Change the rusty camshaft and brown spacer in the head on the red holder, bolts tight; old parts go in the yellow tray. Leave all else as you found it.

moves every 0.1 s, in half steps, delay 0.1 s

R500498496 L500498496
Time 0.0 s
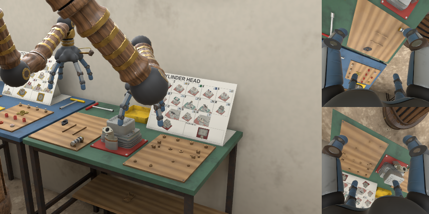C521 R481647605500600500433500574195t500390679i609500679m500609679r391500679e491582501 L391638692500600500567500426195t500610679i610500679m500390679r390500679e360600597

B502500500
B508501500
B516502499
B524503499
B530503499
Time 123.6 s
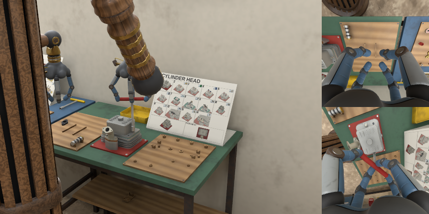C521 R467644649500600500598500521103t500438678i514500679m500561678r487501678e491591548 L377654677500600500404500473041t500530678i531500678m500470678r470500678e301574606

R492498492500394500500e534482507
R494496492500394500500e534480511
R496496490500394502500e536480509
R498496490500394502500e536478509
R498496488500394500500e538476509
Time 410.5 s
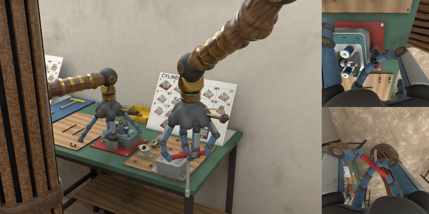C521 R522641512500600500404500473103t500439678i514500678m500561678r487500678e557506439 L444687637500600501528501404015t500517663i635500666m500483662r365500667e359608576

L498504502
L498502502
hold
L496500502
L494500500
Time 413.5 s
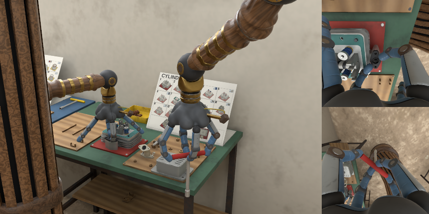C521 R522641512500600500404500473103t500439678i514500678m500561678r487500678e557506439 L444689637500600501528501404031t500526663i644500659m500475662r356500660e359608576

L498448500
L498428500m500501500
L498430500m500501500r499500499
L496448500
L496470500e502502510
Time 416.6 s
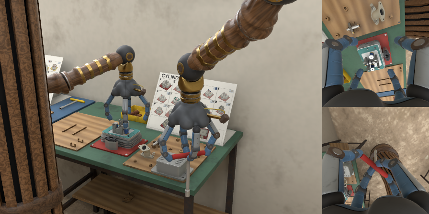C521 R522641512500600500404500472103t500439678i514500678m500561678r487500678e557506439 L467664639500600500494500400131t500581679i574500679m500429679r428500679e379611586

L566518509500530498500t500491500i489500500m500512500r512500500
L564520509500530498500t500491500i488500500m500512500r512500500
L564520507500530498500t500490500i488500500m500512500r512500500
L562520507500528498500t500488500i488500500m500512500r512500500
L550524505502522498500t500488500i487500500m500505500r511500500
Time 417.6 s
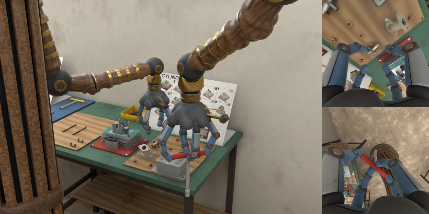C521 R522641512500600500404500473103t500439678i514500678m500561678r487500678e557506439 L494679642499600500454499411080t500554678i547500679m500454678r454500678e401608595

L506530502t500496500
L504528502502502498500t500496501
L500524500t500499500i498500500m500502500r501500500
L496518498i496500499m500503499r503500499
L496510500t500498500i501500500m500499500r499500500
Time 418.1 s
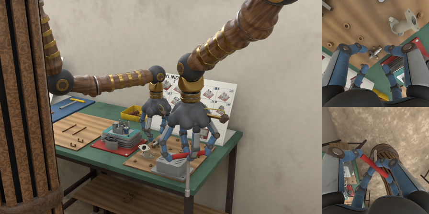C521 R522641512500600500404500473103t500439678i514500678m500561678r487500678e557506439 L495687642500600500452500412073t500548679i545500679m500456678r455500679e402608595

L498504500i502500500
L498502500t500499500
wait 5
L496498500
hold
L496498500
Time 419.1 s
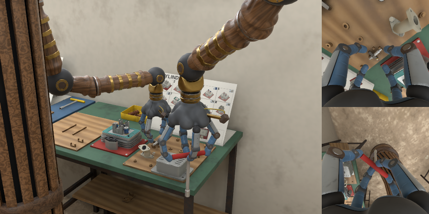C521 R522641512500600500404500473103t500439678i514500678m500561678r487500678e557506439 L495687642500600500452500412073t500547679i547500679m500454679r454500679e402608595

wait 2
L498512502
L498524502498500500500
L498526502
L498522502
L496520500
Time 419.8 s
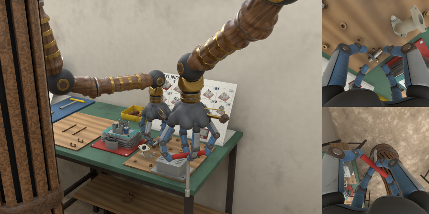C521 R522641512500600500404500473103t500439678i514500678m500561678r487500678e557506439 L495692642500600499452499412073t500547679i547500679m500454679r454500679e403608596

L496518500
hold
L498502500
Lt500497500i497500500m500502500r502500500
Lt500492500i492500500m500508500r508500500
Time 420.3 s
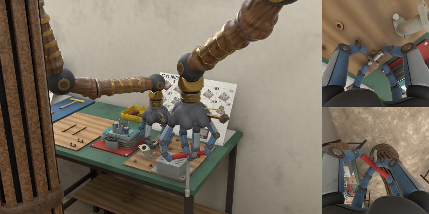C521 R522641512500600500404500473103t500439678i514500678m500561678r487500678e557506439 L495696642500600499452499412073t500547679i547500679m500454679r454500679e403608596

Lt500499500i498500500m500501500r502500500
Lt500496499i493500498m500507498r507500498
Lt500496500i496500500m500503500r503500500
Lt500496500r504500500
Lt500501500i497500501m500502501r503500501
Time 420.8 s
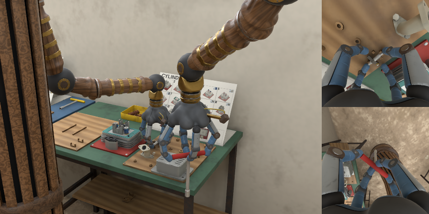C521 R522641512500600500404500473103t500439678i514500678m500561678r487500678e557506439 L495696642500600499452499412060t500540679i539500678m500460678r461500678e403608596

Lt500499500i499500500m500501500r501500500
Lt500495498i495500498m500505498r504500498
Lt500493498i493500497m500508497r507500497
L496496500
L498490500t500494498i495500498m500508497
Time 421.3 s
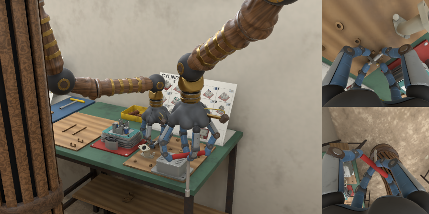C521 R522641512500600500404500473103t500439678i514500678m500561678r487500678e557506439 L495695642500600499452499412058t500539678i532500677m500461678r468500676e403608596

L498482500t500493498
L498476500
L496476500i499500500
L496482500
L498490500
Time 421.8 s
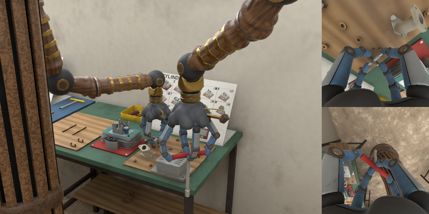C521 R522641512500600500404500472103t500439678i514500678m500561678r487500678e557506439 L495690642500600500452500412057t500538679i530500676m500461678r469500676e402608595

hold
L498498500
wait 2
L494474500i499498500m500509497
L488450502
L468438510
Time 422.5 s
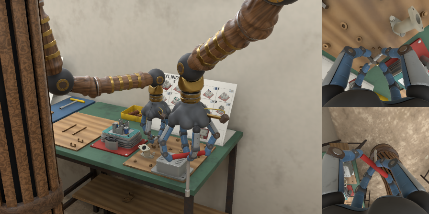C521 R522641512500600500404500472103t500439678i514500678m500561678r487500678e557506439 L495686642500600500452500412057t500538679i530500676m500461678r469500676e401608595

L442438517
L416446523
L400454530
L394458530500502502500
L394458532
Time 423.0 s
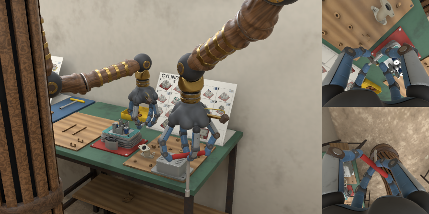C521 R522641512500600500404500473103t500439678i514500678m500561678r487500678e557506439 L475671648501600500452500412057t500538679i530499676m499461678r469500676e386610590

L396462532
L402470527
L422494521
L448520515
L472532508
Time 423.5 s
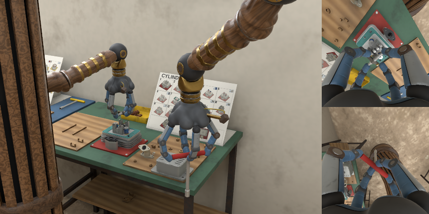C521 R522641512500600500404500473103t500439678i514500678m500561678r487500678e557506439 L451665656501600500451500413057t500538679i530499676m499461678r469500676e375610585

L488532504
L494520502
L496508500500502500500
hold
L498500500500500500500
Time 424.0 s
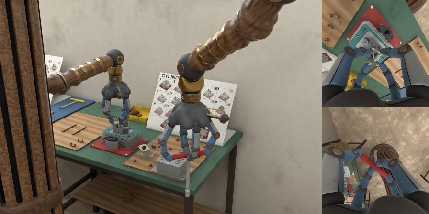C521 R522641512500600500404500472103t500439678i514500678m500561678r487500678e557506439 L449671656500600499450499413057t500538679i530499676m499461678r469500676e374610585

hold
Li499500499m502509497
hold
hold
L496512498
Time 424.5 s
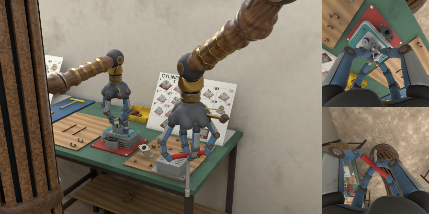C521 R522641512500600500404500472103t500439678i514500678m500561678r487500678e557506439 L449671657500600499451499413057t500538679i530499676m501461678r469500676e375610585

L496524498
L498526500i501500500m499509497
L498518500
L498508500i500501500m500508498
hold
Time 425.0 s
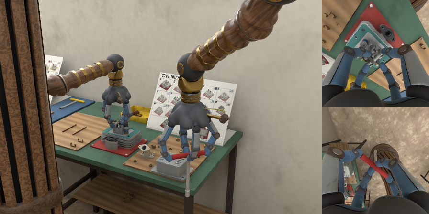C521 R522641512500600500404500473103t500439678i514500678m500561678r487500678e557506439 L449677656499600499451499413057t500538679i530499676m500461678r469500676e374610584

hold
Lt500497499m500504499
L496502500t500501500i500499500m500500499
Li501499500m500499500r499500500
Lt500502500i503499500m500499500r498500500
Lt500502500i504500500m500498500r497500500
Lt500503500i504500500m500497500r496500500
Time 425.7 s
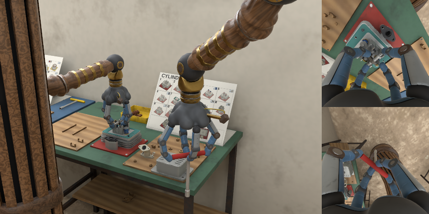C521 R522641512500600500404500473103t500439678i514500678m500561678r487500678e557506439 L449677656500600500451499413061t500540679i531499676m500459679r468500676e374610584

Lt500506500i510501502m500493500r490500502
Li511501502m500495500r489500502
Lt500504500i510501502m500497500r490500502
Li506500502
L498490500i505500501
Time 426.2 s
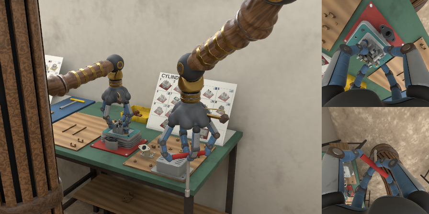C521 R522641512500600500404500472103t500439678i514500678m500561678r487500678e557506439 L449677656500600500451499413073t500546679i542500677m500453679r456500678e374610584

L498474500i505500502r498500501
L498466500
L498466500i501500500
L498476500
hold
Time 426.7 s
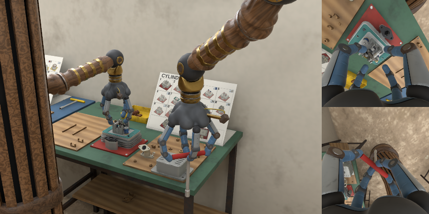C521 R522641512500600500404500473103t500439678i514500678m500561678r487500678e557506439 L449670656500600500450500413074t500547679i547500679m500453679r454500679e374610585

hold
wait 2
Li501500501r499500500
Lt500509503i515500504m500491503r486500503
Lt500526505i545500504m500471505r460500506
Lt500547503i578500490m500451502r428500495
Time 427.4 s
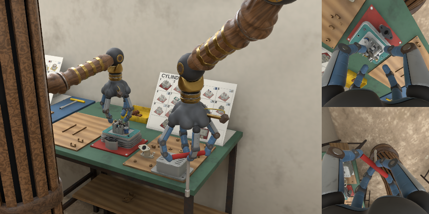C521 R522641512500600500404500473103t500439678i514500678m500561678r487500678e557506439 L449669656500600500451499413084t500552681i555500682m500448681r446500681e375610585

Lt500551497i579500477m500448497r426500483
Lt500533496i553500476m500464495
Lt500517496r476500486
Lt500507498i509500492r488500491
Lr490500492
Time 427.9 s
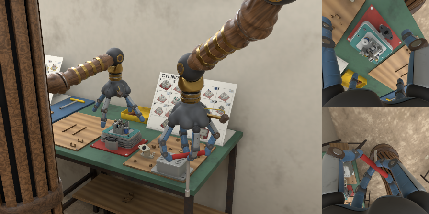C521 R522641512500600500404500473103t500439678i514500678m500561678r487500678e557506439 L449669656500600500451499413195t500608680i642500661m500391679r364500666e375610585

Lt500501499r491500493
L500498496500504498500t500488500i502500499m500505500
L506498490502512500500t500486500m500511499
L510498486502516500500t500488500m500511500
L512498484500518500500t500493500m500510500
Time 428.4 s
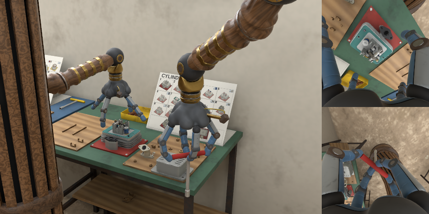C521 R522641512500600500404500473103t500439678i514500678m500561678r487500678e557506439 L450669655500600500445500416179t500598679i647500657m500399679r356500659e374610584

L516498480500522500500t500495500m500511500
L520498474502528500500t500496500m500511500
L524498470504532500500t500495500m500511500
L525498466502536500500t500493500m500511500
L525498464502538500500t500492500m500511500
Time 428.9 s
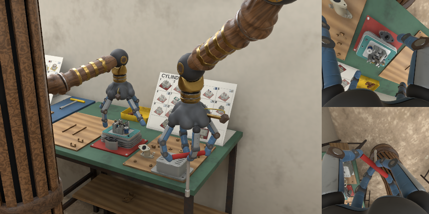C521 R522641512500600500404500473103t500439678i514500678m500561678r487500678e557506439 L456669648500600502426501433155t500590679i646500657m500415679r356500659e374610584

L527496464502538500500t500492500m500511500
L529496464502538500500t500493500m500511500
L529498464502540500500t500493500m500512500
L529498464504540500500t500492500m500512500
L529498464504540500500t500492500m500512500
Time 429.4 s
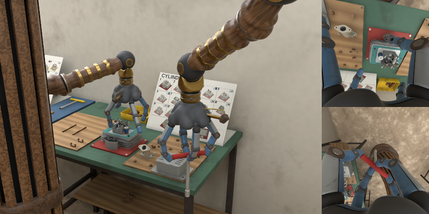C521 R522641512500600500404500473103t500439678i514500678m500561678r487500678e557506439 L465668638500600505406502466125t500577679i646500657m500432679r356500659e374610584

L529496462502540500500t500492500m500512500
L529496464502540500500t500489500m500512500
L529498464502540500500t500488500m500513500
L527498464502538500500t500488500m500513500
Rt499530491m503459486 L527498466502536500500t500488500m500513500
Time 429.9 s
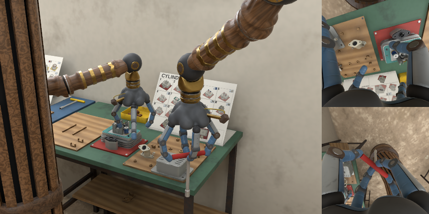C521 R522641512500600500404500473103t500439678i514500678m500561678r487500678e557506439 L474668627502600507400502505091t500561679i646500657m500451679r356500659e376611585

L528500468502536500500t500487500m500513500
L526502468502534500500t500487500m500506500
L522504470502532500500t500487500m500505500
L518510476502526500500t500488500
L512518482502518500500t500498499i499500501m500507498r499500499
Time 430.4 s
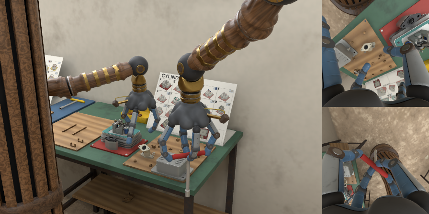C521 R522641512500600500404500472103t500439678i514500678m500561678r487500678e557506439 L481669618504600509407500537057t500541679i646500657m500464679r356500659e378611585

L508522488500514500500t500498499i499500500m500501499r498500498
L508524490500514500500t500497500
L506522492500510498500i501500499r497500497
L500520494i503500497
L498518498i503500497
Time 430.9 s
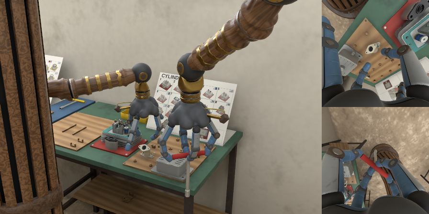C521 R522641512500600500404500472103t500439678i514500678m500561678r487500678e557506439 L484675615505600509412500548050t500535679i642500661m500466679r356500660e379611585

L498516500i505500496
L498512500500502500500
L498506500i505500496
L498502500i504500497
Li502500498
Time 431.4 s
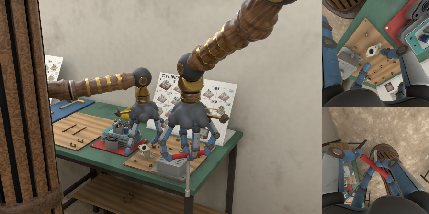C521 R522641512500600500404500473103t500439678i514500678m500561678r487500678e557506439 L484679615505600509413500549049t500535679i645500658m500465679r356500660e379611585

L496500500
hold
hold
L496516500
L498534500502502498500
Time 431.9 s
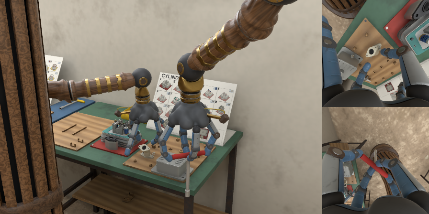C521 R522641512500600500404500473103t500439678i514500678m500561678r487500678e557506439 L484679615505600509413500549049t500535679i644500659m500465679r356500660e379611585

L498536502
L496530500
L496526500
Rt499530491m501459486r534500475 L498522500
L498512500
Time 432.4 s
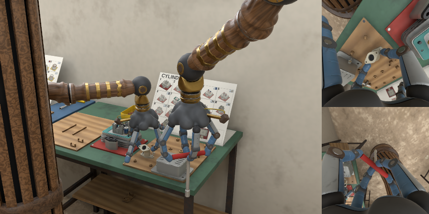C521 R522641512500600500404500473103t500439678i514500678m500561678r487500678e557506439 L484689615505599509413500549049t500535679i644500659m500465679r356500660e379611585

hold
hold
Lt500494500i502500498m500505500r498500498
Lt500489500m500510500
Lt500488500m500511500
Lt500487500m500512500r497500497
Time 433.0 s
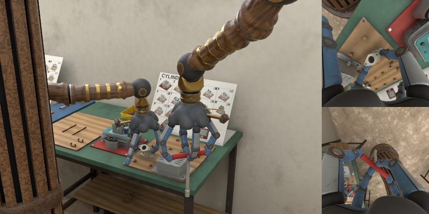C521 R522641512500600500404500473103t500439678i514500678m500561678r487500678e557506439 L484689615506599509413500549036t500527679i643500660m500471679r357500661e379611585

Lt500494500m500512500
Lt500499499m500501499
Lt500495495i501500499m500508494r498500498
Lt500488493i497500502m500515490r502500501
Lt500486492i493500505m500519489r505500504
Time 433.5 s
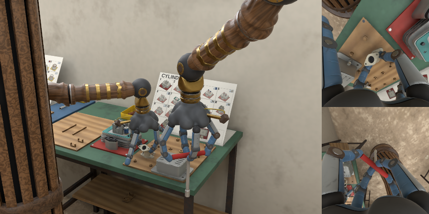C521 R522641512500600500404500473103t500439678i514500678m500561678r487500678e557506439 L484690615506599509413500549022t500520678i642500661m500478678r359500662e379611585

Li492500506r506500505
L498494500i495500504r505500504
L498488500i498500501r504500502
L498482500r504500502
L496474500
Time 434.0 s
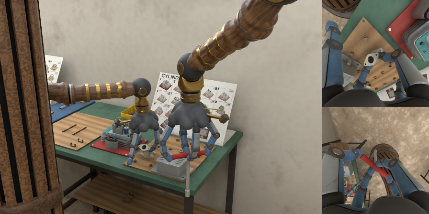C521 R522641512500600500404500472103t500439678i514500678m500561678r487500678e557506439 L484688615506599510413500549020t500519678i628500672m500479678r371500671e379611585

L496472500i502500498
L498474500
L498482500
L498490500
L498494500
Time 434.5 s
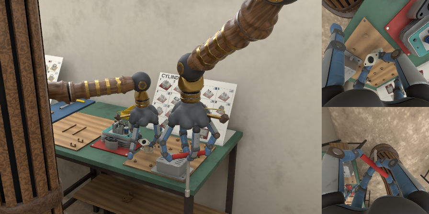C521 R522641512500600500404500473103t500439678i514500678m500561678r487500678e557506439 L484682615506599509413500549020t500519678i623500675m500479678r376500674e378611585

hold
hold
hold
L494476502
L488452504
L468444514
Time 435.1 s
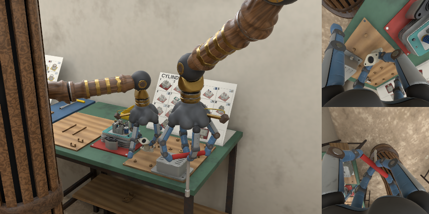C521 R522641512500600500404500473103t500439678i514500678m500561678r487500678e557506439 L484678615506599510413500549020t500519678i623500675m500479678r377500674e377611585

L444448525e464498501
L421460535
L407470541
L399474546498498500500
L401476548
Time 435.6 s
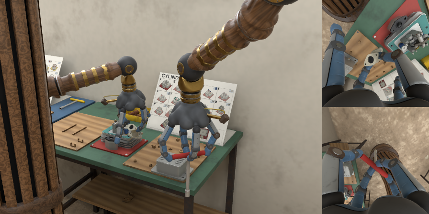C521 R522641512500600500404500473103t500439678i514500678m500561678r487500678e557506439 L465667624506599509413501549020t500519678i623500675m500479678r377500674e361609582

L405480543
L413488539500498502500
L436510529
L460528519
L478536510
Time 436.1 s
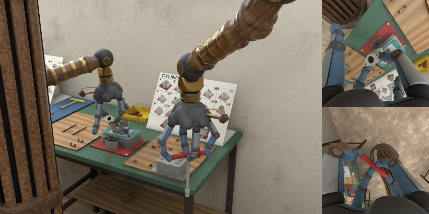C521 R522641512500600500404500473103t500439678i514500678m500561678r487500678e557506439 L444665635506599508412501548020t500519678i623500675m500479678r377500674e348606579

L490532504
L496520500
hold
L498500498t500488494m500519489r495500497
L498500500
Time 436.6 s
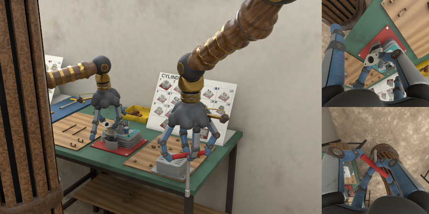C521 R522641512500600500404500472103t500439678i514500678m500561678r487500678e557506439 L442671635505599509412501548020t500519678i623500675m500479678r377500674e348605578

hold
hold
hold
L498514500
L498530500
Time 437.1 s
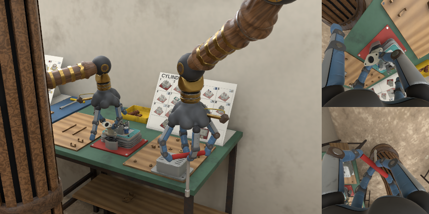C521 R522641512500600500404500472103t500439678i514500678m500561678r487500678e557506439 L443673635505599509412500548020t500519678i623500675m500479678r373500672e348605578

L498530502500500498500
L498522502
L498510500
hold
hold
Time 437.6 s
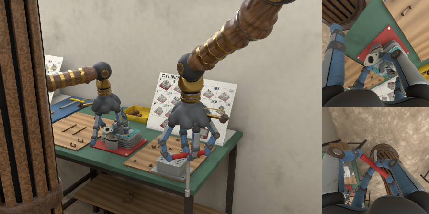C521 R522641512500600500404500473103t500439678i514500678m500561678r487500678e557506439 L443678636506599509412501548020t500519678i623500675m500479678r373500672e348605578

L496502500
Lt500491495i505500497m500514492
Lt500497499i502500499m500505498
Lt500501500i501500500m500499500r499500500
Lt500502500i499500500m500499500
Lt500502500m500499500
Lt500502500m500498500
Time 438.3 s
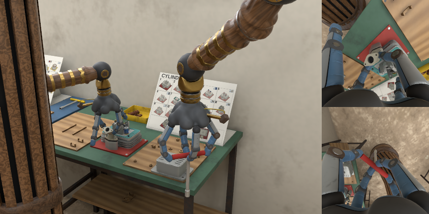C521 R522641512500600500404500473103t500439678i514500678m500561678r487500678e557506439 L443678636506599509412501548025t500521678i623500675m500477678r373500672e348605578

Lt500507500i508500495m500494500r494500496
Lt500513500i514500491m500487500r488500492
Li516500489m500490500r487500491
Li513500490r489500491
L498496500i510500492m500499501r493500494
